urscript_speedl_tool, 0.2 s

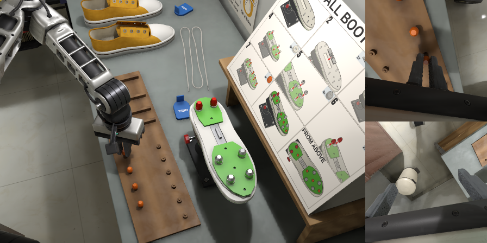R -145 517 91, 0 100 0, 9 0 100, 110. L -149 832 552, 0 100 0, -97 0 26, 12. Base. Camera 873, 0 79 61, 100 0 0

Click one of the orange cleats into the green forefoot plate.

speedl(in_tool([0.000, 0.000, 0.000, 0.00, 0.00, 0.00]), a=5) # right
rq_move(0) # right
speedl(in_tool([0.015, -0.058, -0.152, 0.00, 0.00, -0.13]), a=5) # left
rq_move(254) # left
set_base([0.000, 0.000, 0.00])
